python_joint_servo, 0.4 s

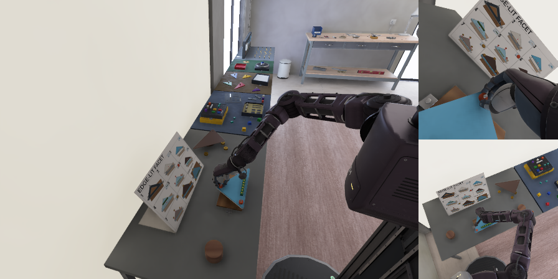R joints 72 37 -110 97 27 -45 79, 515 -74 814, 0 0 -100, 96 26 0, 8, tips 12 28 104, 20 50 106, 5 46 105, -9 36 47, -18 35 43. Torso joints 700. Base. Camera 276 492 1501, 37 -72 -59, -90 -43 -3
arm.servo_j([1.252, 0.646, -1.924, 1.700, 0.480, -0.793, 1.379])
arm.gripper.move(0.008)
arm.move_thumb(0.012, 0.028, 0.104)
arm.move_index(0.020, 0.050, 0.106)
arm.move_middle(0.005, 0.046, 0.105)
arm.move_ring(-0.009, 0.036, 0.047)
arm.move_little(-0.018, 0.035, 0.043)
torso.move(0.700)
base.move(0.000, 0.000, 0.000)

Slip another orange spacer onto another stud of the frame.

arm.servo_j([1.254, 0.646, -1.923, 1.702, 0.483, -0.794, 1.377])
arm.move_thumb(0.012, 0.027, 0.105)
arm.move_index(0.020, 0.051, 0.106)
arm.move_middle(0.005, 0.048, 0.105)
arm.move_ring(-0.009, 0.035, 0.047)
arm.move_little(-0.017, 0.034, 0.043)
